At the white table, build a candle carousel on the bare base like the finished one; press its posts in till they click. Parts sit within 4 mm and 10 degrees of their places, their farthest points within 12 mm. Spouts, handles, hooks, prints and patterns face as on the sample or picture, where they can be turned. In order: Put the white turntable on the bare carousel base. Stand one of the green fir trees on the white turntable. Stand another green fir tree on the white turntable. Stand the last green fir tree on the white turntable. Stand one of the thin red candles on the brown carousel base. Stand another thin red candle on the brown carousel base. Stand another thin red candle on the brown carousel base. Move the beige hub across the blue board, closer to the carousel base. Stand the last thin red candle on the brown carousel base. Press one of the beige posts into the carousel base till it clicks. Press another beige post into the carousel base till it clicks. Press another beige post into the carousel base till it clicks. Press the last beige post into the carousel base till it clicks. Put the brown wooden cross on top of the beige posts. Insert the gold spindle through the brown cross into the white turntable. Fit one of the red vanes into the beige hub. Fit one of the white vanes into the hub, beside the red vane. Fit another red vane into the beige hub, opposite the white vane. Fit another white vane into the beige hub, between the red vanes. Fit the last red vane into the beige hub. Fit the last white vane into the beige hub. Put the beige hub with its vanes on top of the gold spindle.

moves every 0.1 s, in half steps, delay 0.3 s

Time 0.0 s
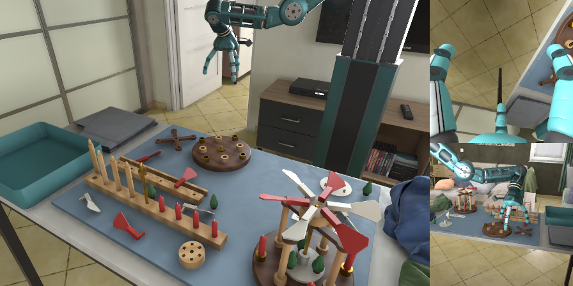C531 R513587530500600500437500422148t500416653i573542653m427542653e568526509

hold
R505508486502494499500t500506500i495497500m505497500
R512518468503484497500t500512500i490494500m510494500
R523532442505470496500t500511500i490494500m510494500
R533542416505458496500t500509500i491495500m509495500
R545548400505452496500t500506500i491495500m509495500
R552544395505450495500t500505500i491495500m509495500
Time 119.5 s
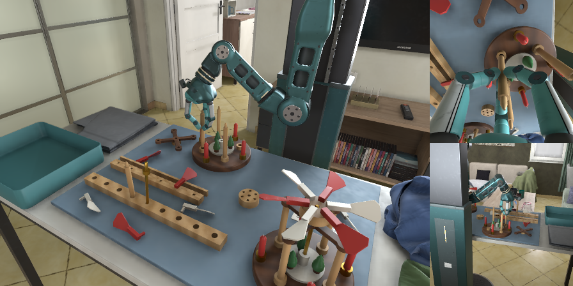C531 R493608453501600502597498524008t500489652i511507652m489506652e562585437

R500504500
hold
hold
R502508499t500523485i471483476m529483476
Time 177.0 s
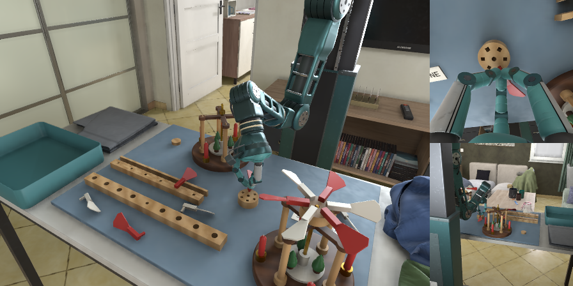C531 R528627400500600499470501595000t500492651i506503652m495503650e567600456

hold
R501518502i465480465m535480467
R501510504t500522485i473484476m527484478
R499500504t500506495i491495492m508495494
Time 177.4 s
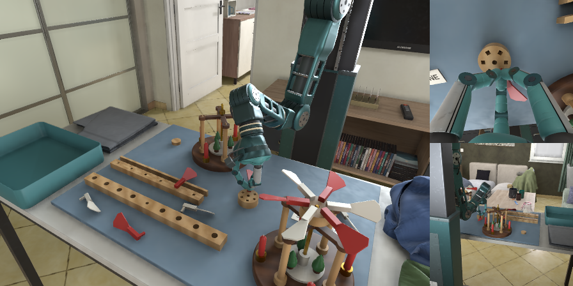C531 R528628400500600499470501595000t500493651i506503651m496502650e567600456

R499486502t500494501i505503500m493504502
R498472499502502499500t500492501i507504501m492505502
R483472490500506500500
R463482479500510500500t500497501
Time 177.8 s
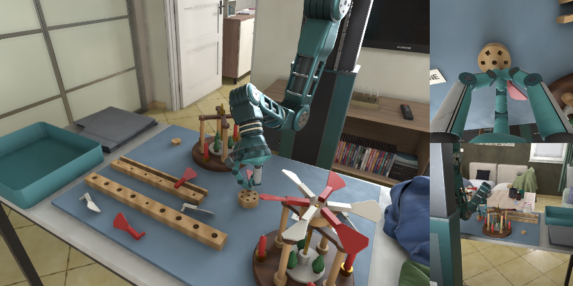C531 R528627400500600500470500595000t500492651i507504651m495503650e566600456

R438496463500518500500
R417504448500524500500
R410510444500526500500
R410510446501524502500
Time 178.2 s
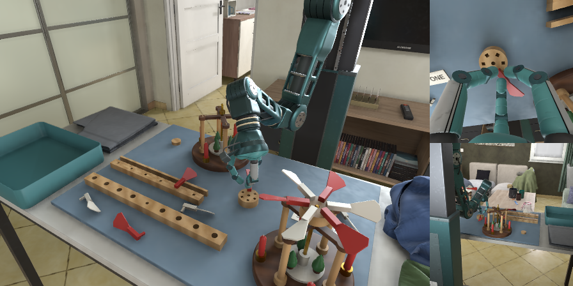C531 R522622397500600500475500597013t500485652i513507652m488507652e560597451

R426508456499520502500
R448504469499514502500
R473504485499508502500
hold
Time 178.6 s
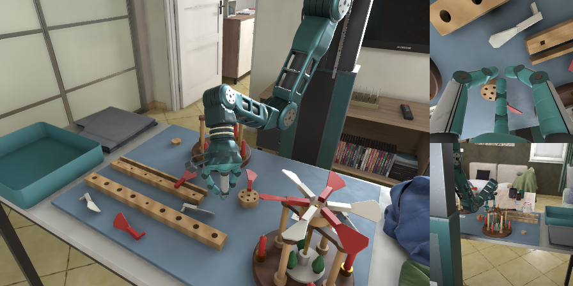C531 R504624386501600501493499600013t500485652i513507652m487507652e549590442

R500500500
hold
R500502500t500503500i498499500m502499500
R500508500t500505500i496497500m504498500
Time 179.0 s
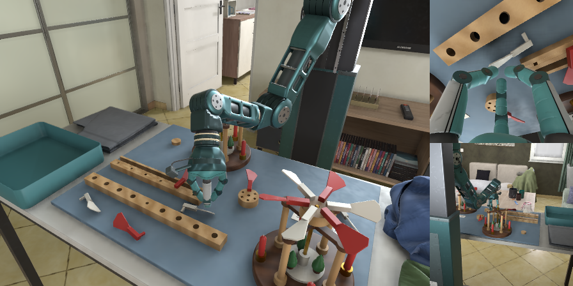C531 R499625383500600500498500600013t500485652i513507652m487507652e547588440

R500514500t500505500
R502516499t500505500i495497500m504498500
R501516498t500505500i495497500m504498500
R500518494t500505500i495497500m504498500
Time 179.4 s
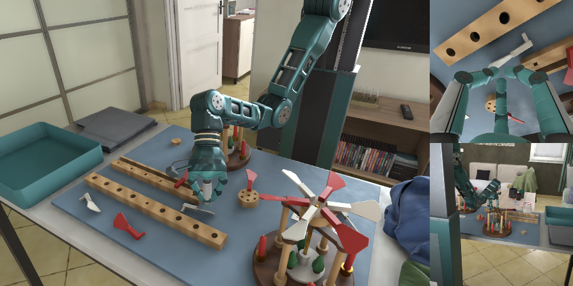C531 R499626383500600500498500600007t500489653i511506653m489506652e547589441

R499518490t500502499i498499499
R498516486t500505497i493496496m506497497
R500514484t500506497m506496496
R500514484
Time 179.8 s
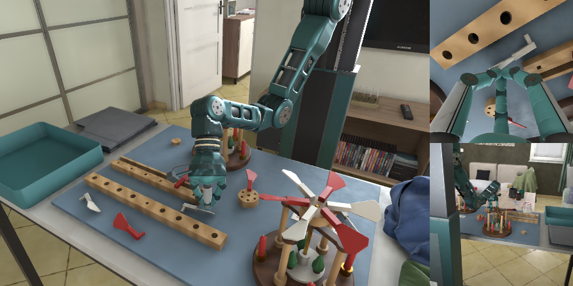C531 R499630382500600500498500600000t500492654i507504654m492505653e548589440

R498512486
R500508492
hold
R500502500
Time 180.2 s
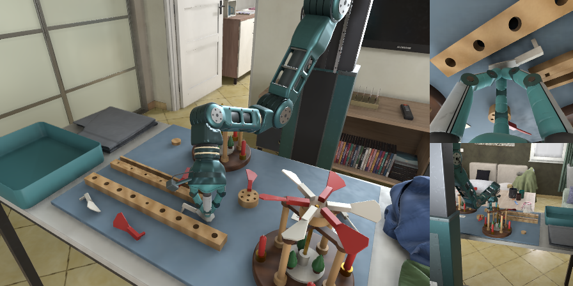C531 R499633379500600500498500600000t500493653i507504653m493504653e547588439

hold
hold
R500484500t500504498i495497498m505497498
R499466502499504502500t500499499i500500499m501500499
R494466508494512514500t500494499i505503499m496502499
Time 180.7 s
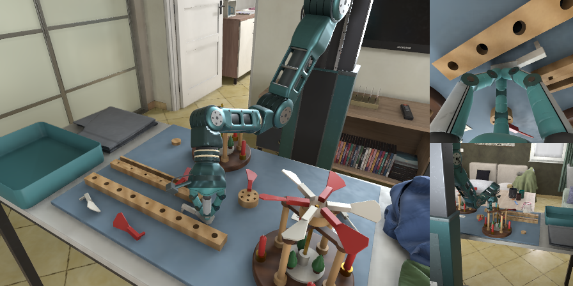C531 R499633378500600500498500600000t500493653i507504653m493504653e547588439

R492482515488520524500t500492499i507504499m494503499
R487492522482528532500m495503500
R483498529475536538500
R482504534474538540500i501501500
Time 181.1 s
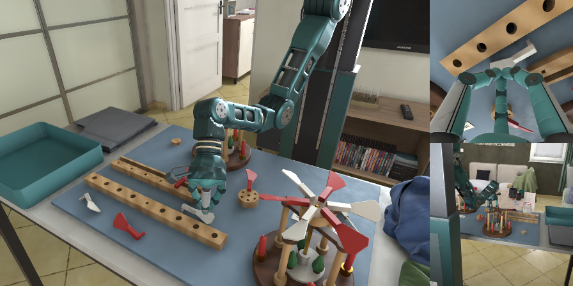C531 R497627379490599496506505600007t500488652i510506652m490506652e551591442

R484508533473534538500t500501500i499500500
R488510526477526529500
R493508519485516521500
R494504510492508510500
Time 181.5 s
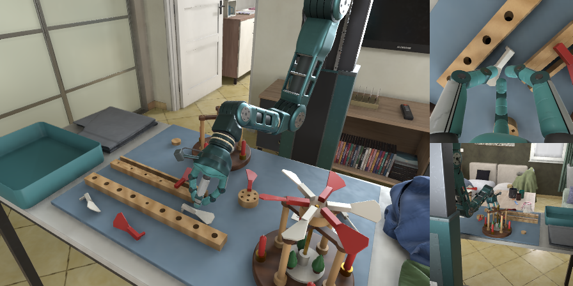C531 R493627386462591484526528592014t500484652i514508652m487507652e566599454

hold
hold
hold
Rt500485501i493496499m507496499
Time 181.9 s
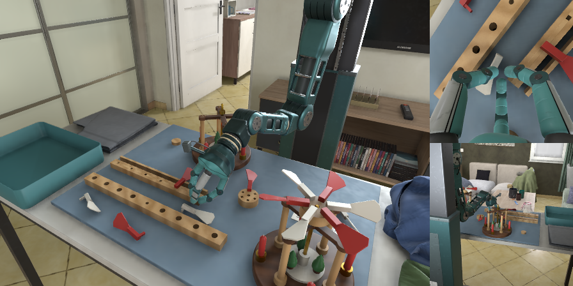C531 R491628388452586480531537588013t500486652i513507652m487507652e571601459

hold
Rt500488500
hold
hold
hold
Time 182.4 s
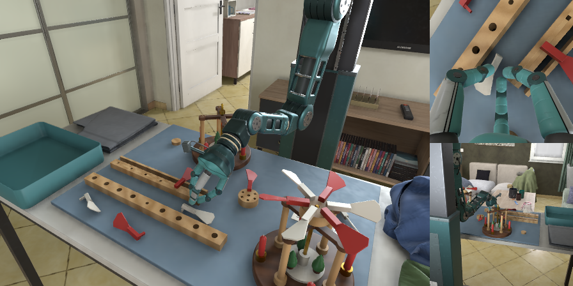C531 R492628388452586481530537588014t500473653i508504652m492504652e571601459

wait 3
R498502499502498493500
R491502496503494482500
R486504495505492474500
R482506495507492471500
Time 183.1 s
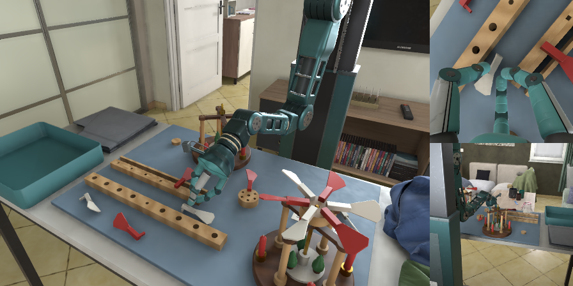C531 R491629388454587481531536588014t500471652i507504652m493504652e570601458

R484518494505494480500
R488530493
R495524497
R498508499
